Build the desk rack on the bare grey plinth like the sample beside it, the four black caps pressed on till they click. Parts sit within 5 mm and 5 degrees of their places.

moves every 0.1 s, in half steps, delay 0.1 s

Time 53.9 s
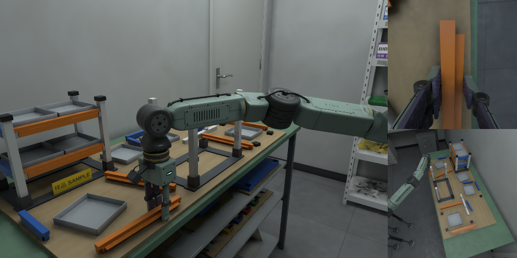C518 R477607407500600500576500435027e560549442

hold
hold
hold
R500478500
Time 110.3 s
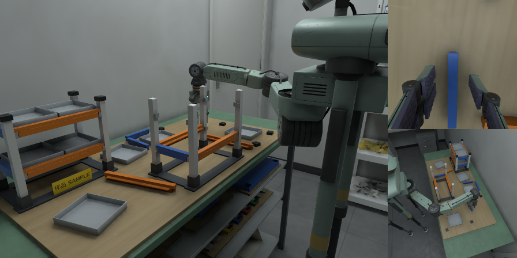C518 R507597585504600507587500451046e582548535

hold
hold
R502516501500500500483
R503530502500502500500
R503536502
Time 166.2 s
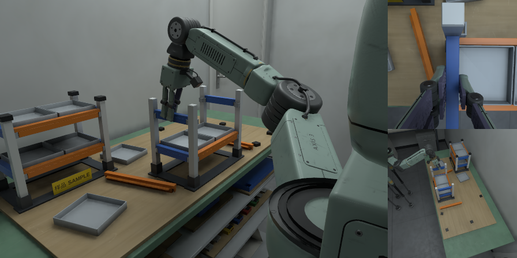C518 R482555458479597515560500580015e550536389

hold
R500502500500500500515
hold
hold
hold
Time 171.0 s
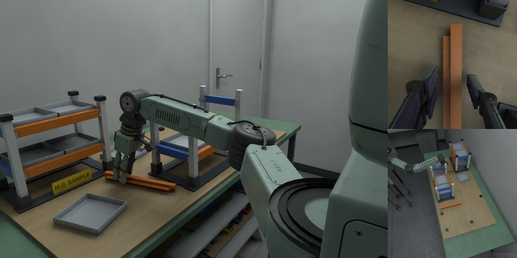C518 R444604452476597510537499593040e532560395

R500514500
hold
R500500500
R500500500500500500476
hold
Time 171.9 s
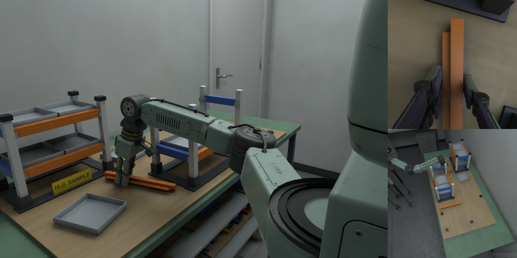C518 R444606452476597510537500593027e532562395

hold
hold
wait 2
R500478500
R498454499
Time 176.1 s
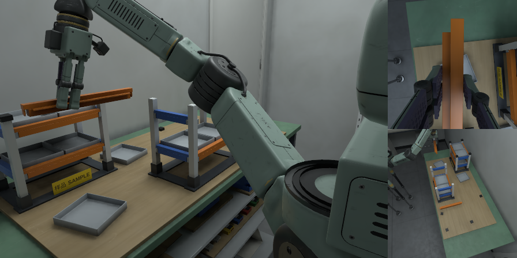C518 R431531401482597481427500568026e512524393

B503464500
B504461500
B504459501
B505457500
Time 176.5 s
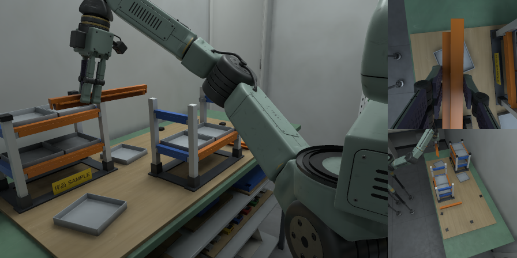C518 R440531416482597481427500568026e522524409

B504455500
B504454500
B504453501
B505452501
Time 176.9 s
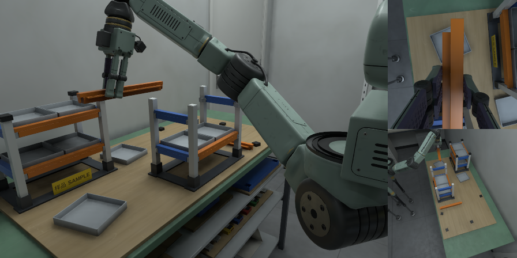C518 R448531430482597481427500568026e529524421

B505452501
B505453500
B505453500
B505454500
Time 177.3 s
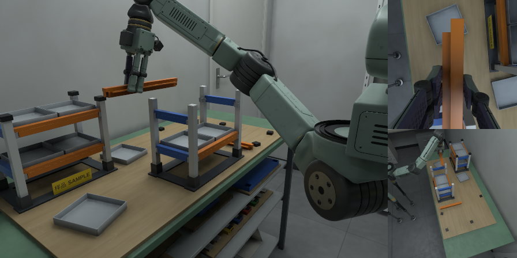C518 R458531447482596481427500568026e539524438

B505453501
B504455501
B504457500
R500498497501500498500 B504458500
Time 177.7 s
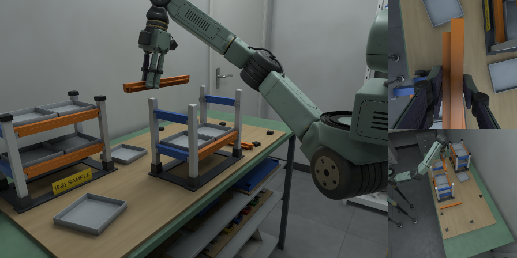C518 R467531463482597481426500568026e548524454

R500500500 B504460500
B504461501
B504464500
B503467500
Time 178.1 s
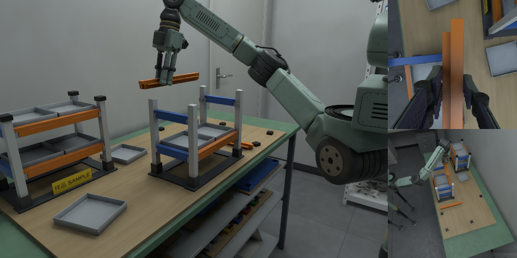C518 R476531477483597481426500568026e557524468

B503470500
B503472501
B502476500
B502478500
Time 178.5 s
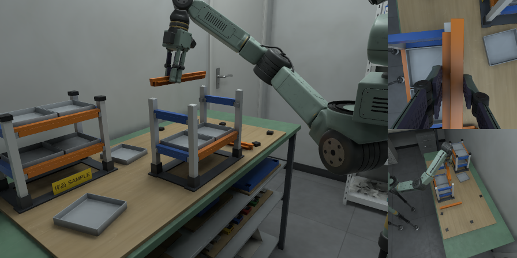C518 R482531487483597481426500568026e563524479

B502482500
B502485500
B501489500
B500493500
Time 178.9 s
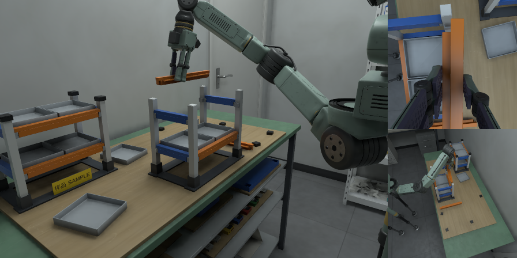C518 R485531493483597481426500568026e567524486

hold
hold
hold
hold
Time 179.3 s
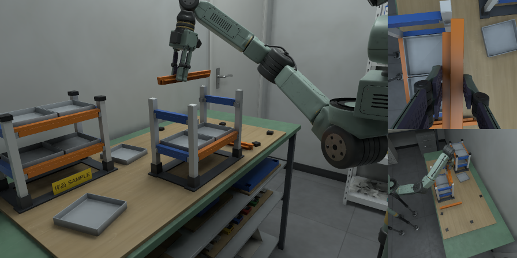C518 R486531494483597481426500568026e568524488

hold
R492502487500494500500
R485506474500488500500
R481518466500486500500
R483528470500488500500
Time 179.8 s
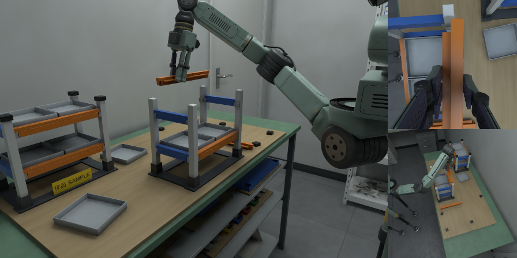C518 R485532492484597480424500565026e567525487

R490532480500492500500
R494528491e508514509
R500518497
hold
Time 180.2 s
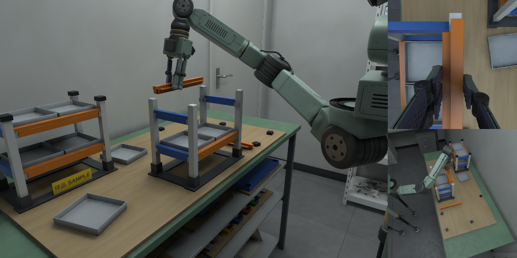C518 R482538487485597480420500560026e567529489

hold
R500498500
hold
R500504500500498500500
R500510500
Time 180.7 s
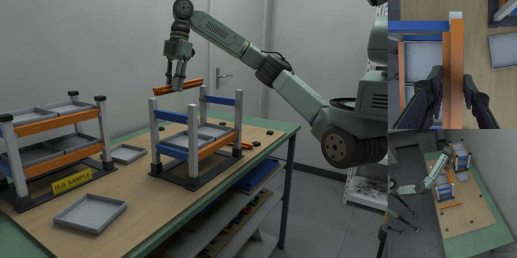C518 R482539487485597479420500560026e567529489

R500516500
R500520500
R500526500
R500534500
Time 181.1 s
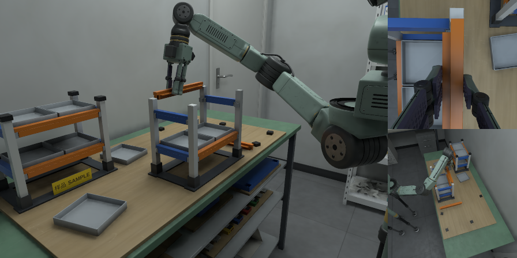C518 R482542487485597479419500559026e567531491

R499538502
R500538500e512518511
R500528500e511512508
R502520501e508510506
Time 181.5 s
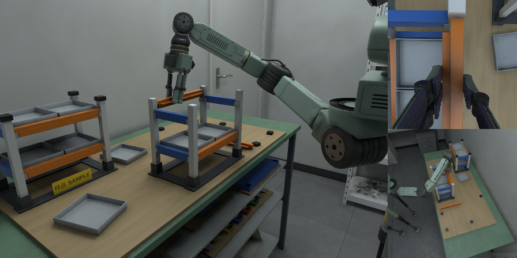C518 R482550487485597479420500559026e569535493

R500516500e504508505
R500516500
R500514500
R500514500
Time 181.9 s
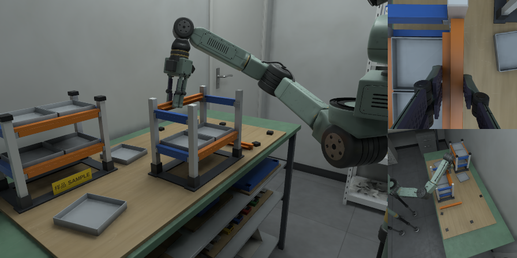C518 R482554487485597479420500559026e571537494

R500510500
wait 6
R498500499
hold
hold
hold
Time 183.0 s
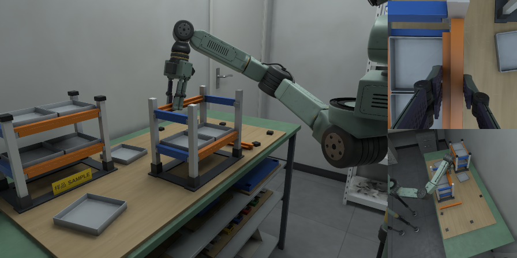C518 R482555487485597479420500559026e571538495

R500500500500500500515
hold
hold
hold
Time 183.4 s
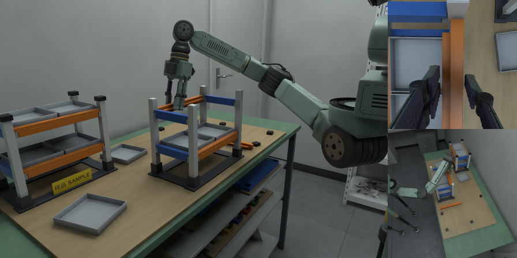C518 R482555487485597479420500559038e571538495

hold
hold
R501490498
R501468498
R504452498500498500500
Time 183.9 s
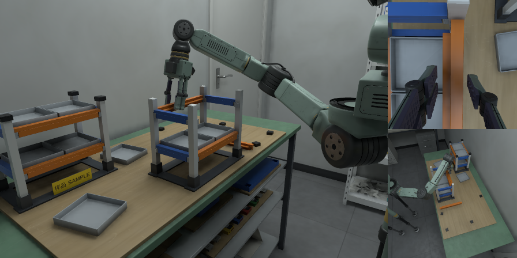C518 R482554487485597479420500559041e571538495

R510446497500496500500
R532454491500488500516e512474494
R562468484501478498500e541482506
R590486480502470497500e572482514
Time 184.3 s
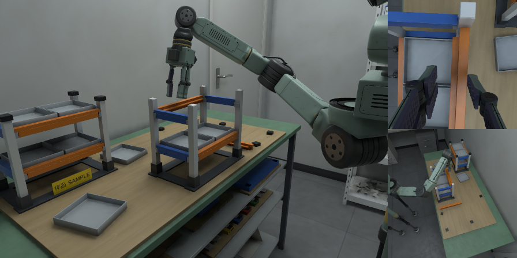C518 R486544485486597478416500555044e570533493

R605500477504464498500e591490519
R614512478504460498500e605490517
R618520483504458498500e605500514
R620526490502458497500e609496505
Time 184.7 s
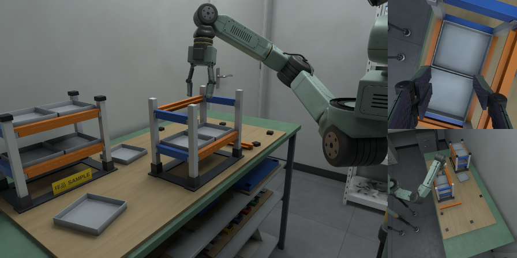C518 R507544481492598479405499532057e587531496

R619532495504458498500e607506501
R616534502505460496500e612502491
R614538508507462498500e606512489
R613542520508462499500e611506479
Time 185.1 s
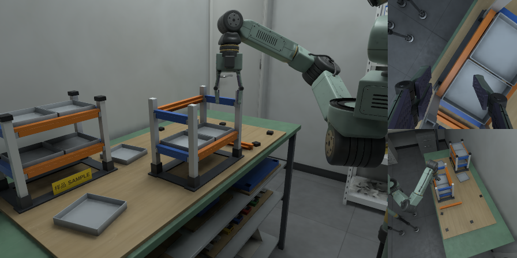C518 R531551481499598482400500504057e610531496

R608546529508462499500e615502467
R602550537508462499500e611500459
R596554545509462502500e601512459
R584558555510462503500e587516461
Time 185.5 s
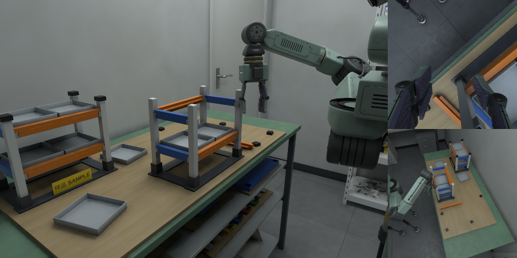C518 R555562488502599490403500474057e638533488

R570564563510460503500e573516463
R550568567510460503500e552520474
R526572569508460503500e530518487
R500574573508458503500e506516502
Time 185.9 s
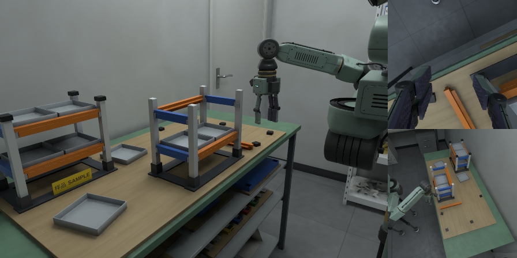C518 R566576501502600496414500449057e650537483

R477576573505458504500e483528522
R458574569505460504500e464540538
R446570562503464502500e452542544
R447562550503470502500e454538538
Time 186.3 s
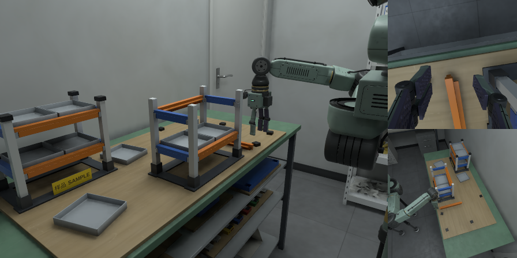C518 R561589514501600499430500429057e647542487

R456548535502478501500
R472528521502488501500
R486510509
R496502502
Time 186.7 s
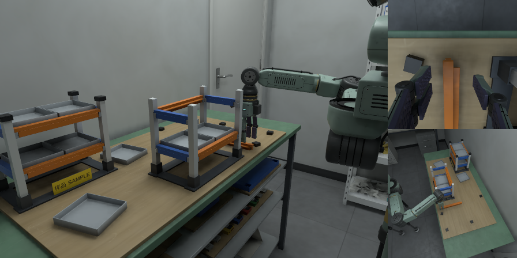C518 R554598521500600499440499420057e639548493

hold
hold
R483500512500500500483
R468504526
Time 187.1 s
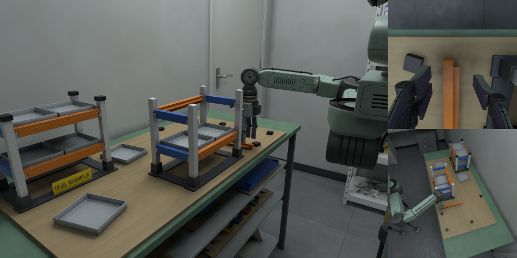C518 R553598521500600500440500420057e639549493

R456512535e454502521
R455518536e453502520
R464526528
R480534517
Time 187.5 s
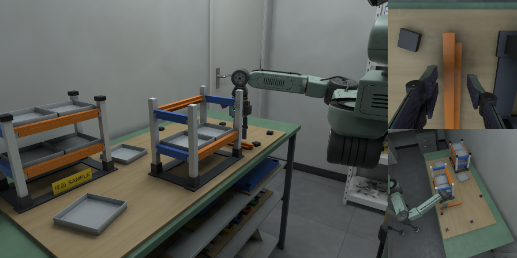C518 R545600528500600499440499420040e630549497

R492536507
R499528502
R498516499
hold
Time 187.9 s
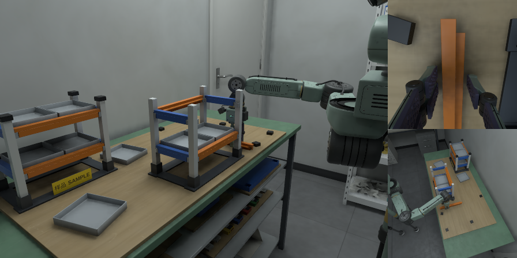C518 R543607529500600499440500420040e627553498

hold
R501500498502500501476
hold
hold
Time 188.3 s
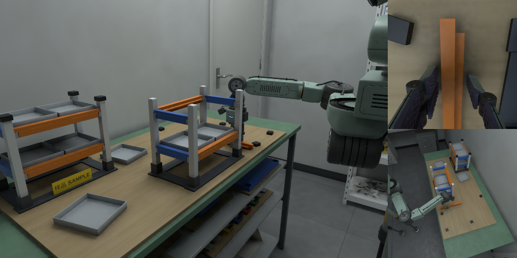C518 R543607529500600500440500420038e628553498

hold
hold
hold
hold
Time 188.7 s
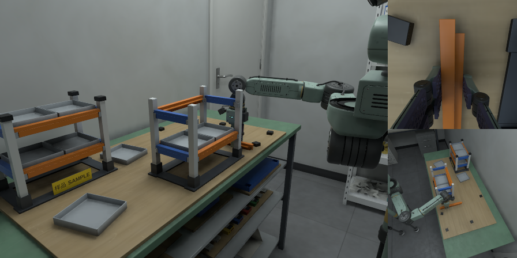C518 R543607529500600500440500420026e628553498

hold
R500476500
R499450502e495470496
R499422502500502500500e491458496
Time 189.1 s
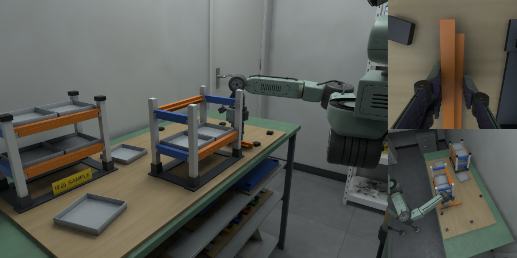C518 R543604529499600500440500420026e628553498

R499408502500506500500e486452495
R495392504500512500500e480444493
R492384507500522500500e472438491
R487384508500530500500e464438491
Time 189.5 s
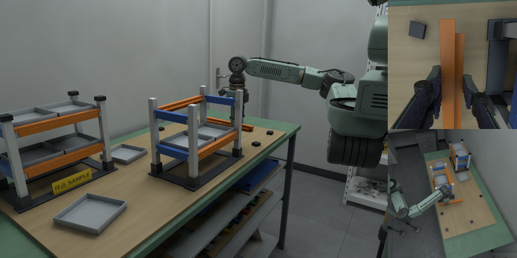C518 R542581530500600500433500426026e624540496

R484386508500536500500e461438488
R480394507500540500500e457440488
R478404506501542498500e454444485
R472410504503542500500e449448484
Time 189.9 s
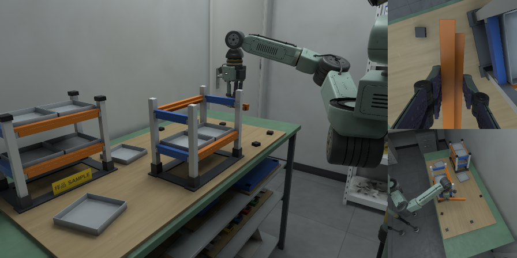C518 R539562531499600500417500444026e618531495

R467416498502540501500e448452483
R458426483500538500500e445458484
R450436467500536500500e446460482
R443452440503534500500e459464482
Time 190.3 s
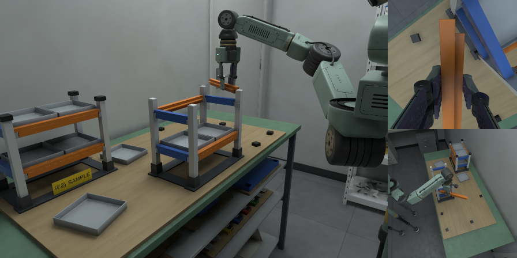C518 R531545529500600500405500469026e607520491

R444464415503536500500e473468480
R451474398500538500500e484478485
R461480393499540502500e488490493
R471484393497542500500e490496497
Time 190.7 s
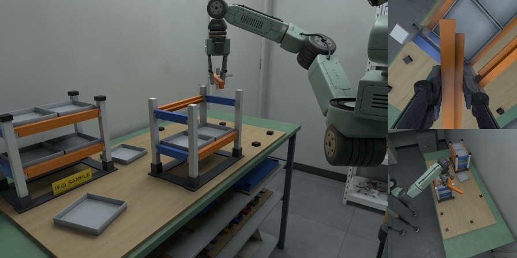C518 R521538512500600502400500495026e600514487

R475486394497542500500e486498499
R477488398498542499500e481498498
R479490399500542500500e478500499
R482494401500542500500e478500499
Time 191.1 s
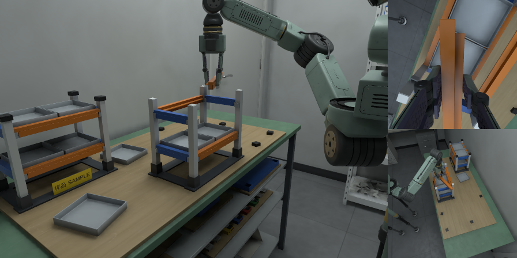C518 R515535490500600501403500525026e597513487

R483498402497540500500e476500499
R484504408497538500500e477498498
R487512415498536499500e476502499
R490522437500528500500e477516508
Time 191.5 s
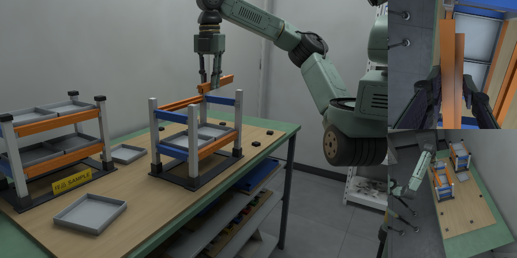C518 R512535471500600501414500551026e593512486

R494528461500518500500e480528517
R498522483e488524516
hold
hold
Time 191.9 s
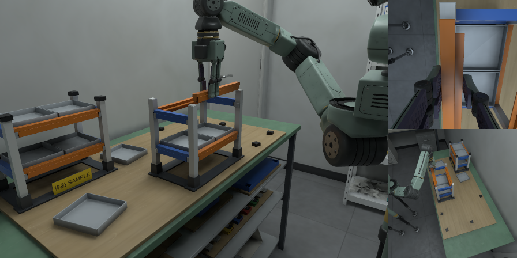C518 R511540463501600501420500560026e589516489

hold
R499504502499500502500
R499508502
R500514500
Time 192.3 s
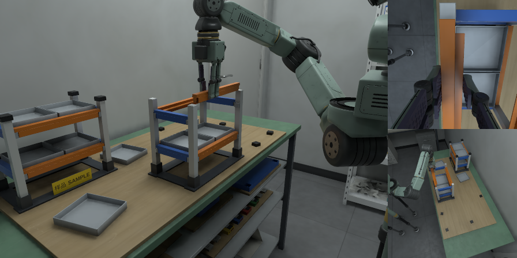C518 R511540463500600501420500560026e589517489

R500520500
R500528500
R500534500
R500538500e507514508
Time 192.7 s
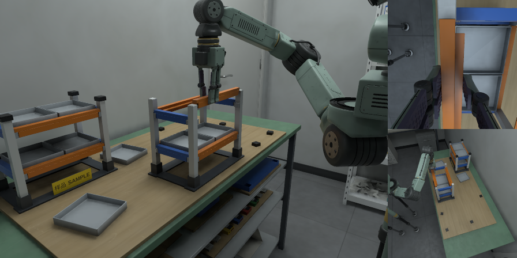C518 R511545463500600501420499560026e589519490

R500538500498500499500e507512508
R500528500
R500520500
R500516500
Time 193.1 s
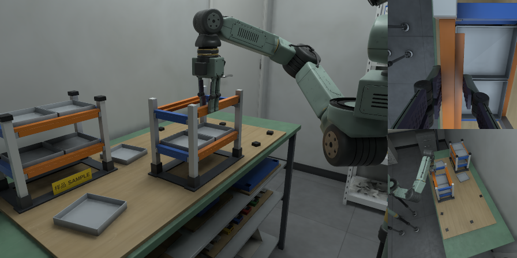C518 R511552463500600500420500560026e590522492

R500514500
R500514500
R500514500
R500510500
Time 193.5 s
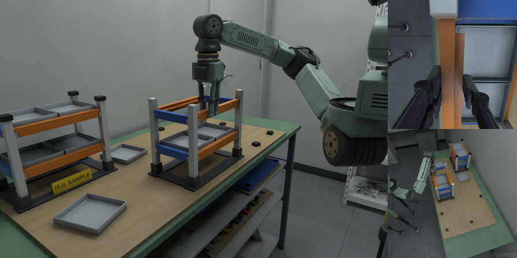C518 R511555463500600500420500560026e591523493

hold
hold
R500500500500500500515
hold
hold
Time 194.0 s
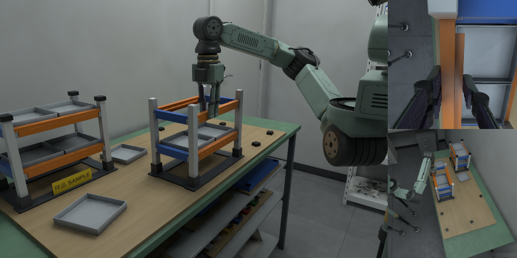C518 R511556463500600500420500560027e591524493

hold
hold
hold
R500498500
R500480500
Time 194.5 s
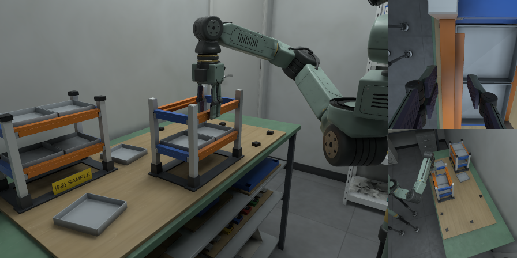C518 R511556463500600500420500560041e591524493

R500460500e498480489
R500444497500502500500e496470482
R496436492500504500492e490466477
R484436475500510500500e476462472
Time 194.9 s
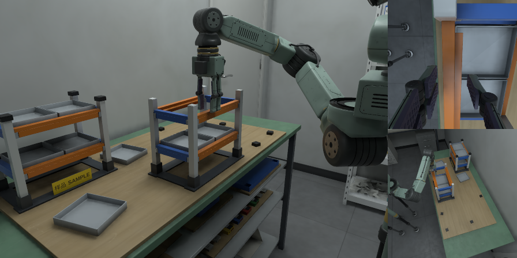C518 R511547463500600500421500561041e589519490

R471440458500518500500e453470472
R454454438500526500500e432478471
R439472424500532500500e421482465
R430490417500536500500e413488462
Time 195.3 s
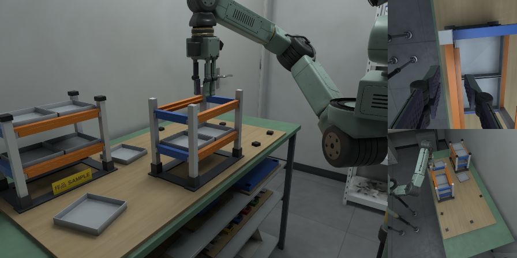C518 R505537455500600500428500569033e581514485

R425504416502536501500e409498461
R423518422502534501500e414504461
R420526427499532502500e416510459
R416534429499530502500e408528459
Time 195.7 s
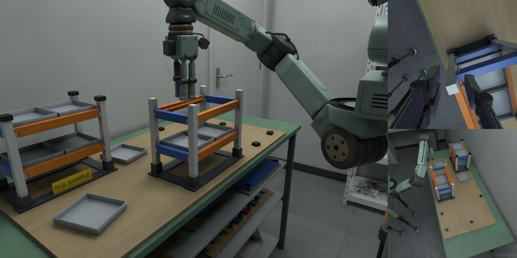C518 R488537437500600500450500586033e558513475

R418540433499528502500e412530457
R417548437500528500500e423524452
R417550440502526501500e431518446
R418554443502526501500e435520444
